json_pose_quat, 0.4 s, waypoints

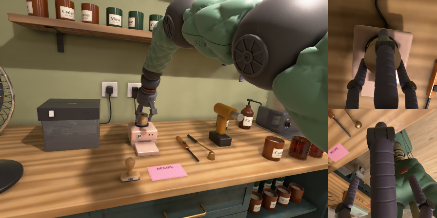R 528 -89 323, 0 0 -100, 0 -100 0, 102. L 793 259 116, 41 4 -91, 54 -82 20, 56. Camera 23 420 369, 91 -31 -26, -31 -95 7
{"right": {"position": [0.528, -0.089, 0.323], "rotation": [0.001, 1.000, 0.000, -0.001], "gripper": 0.102}, "left": {"position": [0.793, 0.259, 0.116], "rotation": [0.043, 0.931, 0.299, 0.207], "gripper": 0.056}}

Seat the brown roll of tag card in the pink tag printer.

{"right": {"rotation": [0.000, 1.000, 0.000, -0.001]}, "left": {"position": [0.790, 0.258, 0.109], "rotation": [0.034, 0.936, 0.303, 0.179], "gripper": 0.050}}
